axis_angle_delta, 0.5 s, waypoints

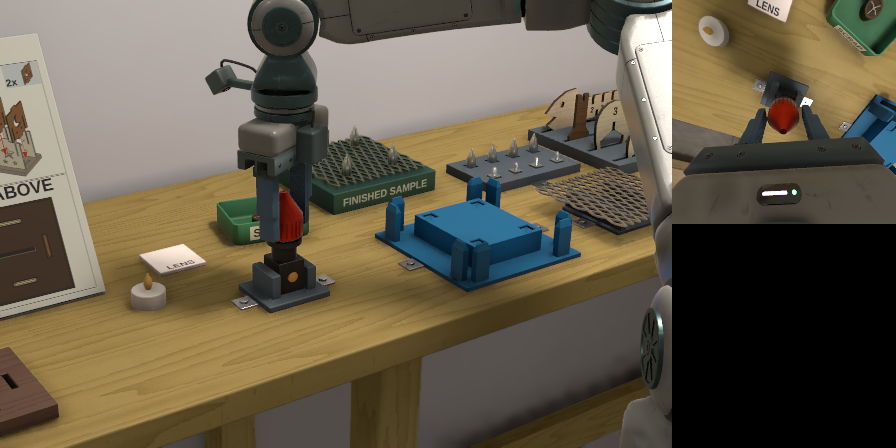R 550 126 89, 0 1 -100, 47 -88 -1, 51. Camera -432 680 576, 78 -49 -40, -53 -85 1

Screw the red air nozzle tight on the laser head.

position: 0.0 0.0 0.0; rotation: 0.00 -0.01 1.00 11.2; gripper: 0.0
